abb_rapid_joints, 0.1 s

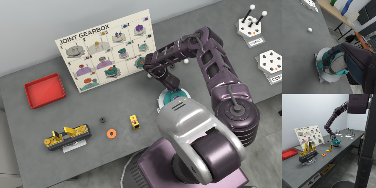R joints 66 29 -126 73 -89 75 15, 359 -236 101, 0 0 -100, -83 -56 0, 31, tips 13 17 105, 20 61 106, 5 60 105, -9 34 55, -18 33 50. Torso joints 926. Base. Camera 73 91 1207, 28 -16 -95, -52 -86 0
MoveAbsJ [65.6,28.9,-125.8,72.8,-88.6,74.7,14.8], vmax, fine, tool0;
g_MoveTo 30.9;
Set_thumb [12.7,17.2,104.9];
Set_index [20.1,60.9,105.6];
Set_middle [5.3,60.4,105.1];
Set_ring [-8.6,33.9,55.2];
Set_little [-17.9,32.6,49.9];
Set_torso [925.9];
Set_base [0.0,0.0,0.0];

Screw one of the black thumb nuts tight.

MoveAbsJ [68.8,26.3,-134.2,83.6,-105.3,73.9,7.8], vmax, fine, tool0;
Set_thumb [12.7,17.3,104.9];
Set_index [19.8,61.6,105.1];
Set_middle [5.3,61.1,105.2];
Set_ring [-8.6,34.0,55.3];
Set_little [-17.7,32.7,49.7];
Set_base [0.1,0.0,0.0];
